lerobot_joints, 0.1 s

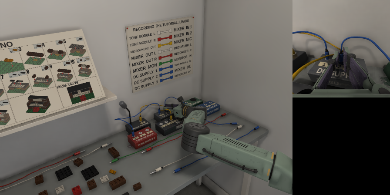R joints -12 92 107 79 -10 -62 76, 994 -273 69, 98 -4 -20, -4 -100 1, 11. Torso joints 579. Base. Camera 226 595 706, 66 -61 -43, -70 -71 -8
{"j1.pos": -11.7, "j2.pos": 91.9, "j3.pos": 107.4, "j4.pos": 79.4, "j5.pos": -10.0, "j6.pos": -62.3, "j7.pos": 76.4, "grip.pos": 10, "t1.pos": 579.1, "forward.pos": 0.0, "left.pos": 0.0, "turn_left.pos": 0.0}

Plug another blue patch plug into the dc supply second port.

{"j1.pos": -11.9, "j2.pos": 92.3, "j3.pos": 107.2, "j4.pos": 79.8, "j5.pos": -10.8, "j6.pos": -62.4, "j7.pos": 76.9, "grip.pos": 22, "t1.pos": 578.5, "forward.pos": 0.0, "left.pos": 0.2, "turn_left.pos": 0.0}
